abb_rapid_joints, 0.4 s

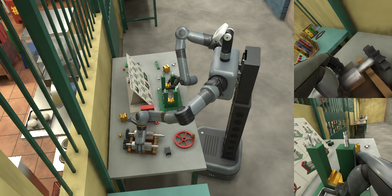R joints 109 23 -120 122 -127 91 34, 436 -72 82, 66 25 -71, 37 -93 1, 31, tips 16 24 124, 26 71 124, 6 72 125, -14 43 56. L joints 68 85 -100 103 62 -79 141, 510 510 43, 1 -1 -100, 15 -99 1, 55, tips 17 -11 123, 27 -81 125, 6 -82 124, -16 -84 121. Torso joints 639. Base. Camera 52 1380 1547, 26 -63 -73, -95 -29 -9
T_ROB_R: MoveAbsJ [109.1,23.1,-119.7,122.3,-126.7,90.6,34.3], vmax, fine, tool0;
T_ROB_R: g_MoveTo 31.3;
T_ROB_R: Set_thumb [16.2,23.7,123.6];
T_ROB_R: Set_index [25.7,70.6,124.4];
T_ROB_R: Set_middle [5.6,72.4,125.2];
T_ROB_R: Set_ring [-13.6,43.2,56.3];
T_ROB_L: MoveAbsJ [68.4,85.0,-99.8,102.7,62.4,-79.5,141.1], vmax, fine, tool0;
T_ROB_L: g_MoveTo 54.7;
T_ROB_L: Set_thumb [16.7,-10.5,123.3];
T_ROB_L: Set_index [26.7,-81.5,124.7];
T_ROB_L: Set_middle [5.6,-82.0,124.5];
T_ROB_L: Set_ring [-15.9,-83.8,121.4];
Set_torso [639.4];
Set_base [0.0,0.0,0.0];

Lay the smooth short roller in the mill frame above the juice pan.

T_ROB_R: MoveAbsJ [108.8,23.1,-119.7,122.2,-126.5,90.5,34.2], vmax, fine, tool0;
T_ROB_R: g_MoveTo 54.9;
T_ROB_R: Set_thumb [17.2,12.0,123.5];
T_ROB_R: Set_index [26.8,84.0,124.4];
T_ROB_R: Set_middle [5.6,81.1,125.1];
T_ROB_R: Set_ring [-13.5,41.6,62.6];
T_ROB_L: MoveAbsJ [68.4,85.1,-99.8,102.7,62.4,-79.6,141.1], vmax, fine, tool0;
T_ROB_L: g_MoveTo 49.2;
T_ROB_L: Set_thumb [16.7,-10.4,123.3];
T_ROB_L: Set_index [26.6,-75.0,124.7];
T_ROB_L: Set_middle [5.6,-77.1,124.5];
T_ROB_L: Set_ring [-15.1,-75.1,121.4];
